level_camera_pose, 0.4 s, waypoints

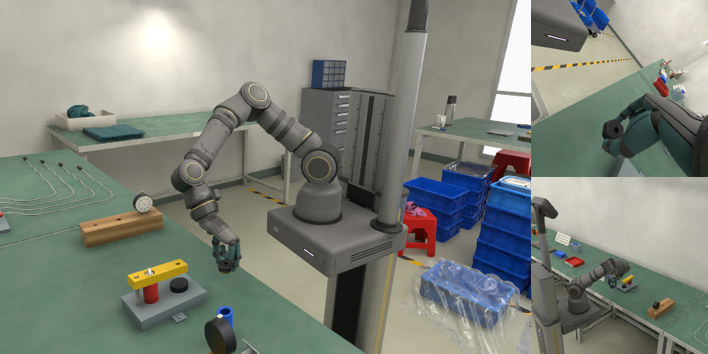R -75 458 737, 0 100 1, 78 0 -63, 20, tips 13 17 104, 13 61 105, 5 37 56. Base. Camera 1324, 1 32 95, 100 -3 0
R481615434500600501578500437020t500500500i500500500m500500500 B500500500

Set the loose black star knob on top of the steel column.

R463600425500600500554500416005t501515497i501487497m500501497 B501500500
